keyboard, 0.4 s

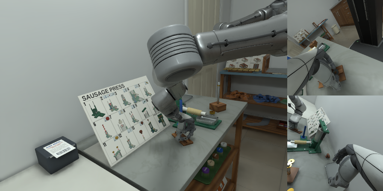R 392 180 1232, 0 100 -1, -100 0 -9, 53, tips 13 16 134, 26 85 135, 7 86 136, -11 44 71. L 158 445 737, 0 100 0, -84 0 -54, 11, tips 16 -31 122, 18 -69 124, 7 -47 80, -11 -43 71. Base. Camera 1202, -2 30 96, 100 7 0

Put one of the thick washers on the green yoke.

R> x1 L> x11 thumb 0 -2 0 index 1 2 -1 middle 0 0 -1 ring 0 0 -1
